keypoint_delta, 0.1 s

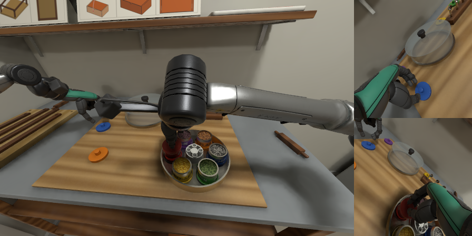R -25 247 236, -4 100 2, -8 -2 100, 7, tips 14 36 124, 24 57 126, 5 58 125, -10 43 56, -22 42 51. L -333 262 392, 0 100 0, -42 1 -91, 26, tips 15 -26 125, 24 -67 125, 6 -67 125, -10 -40 66, -22 -39 60. Base. Camera 328, -2 58 82, 100 4 0

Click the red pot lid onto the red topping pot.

R500502500499500507501501494t502513496i498492497m500495498r500499500l500500500 L500501500502500505498500497t500500499i500500500m500500500r500500500l500500500 B500500500
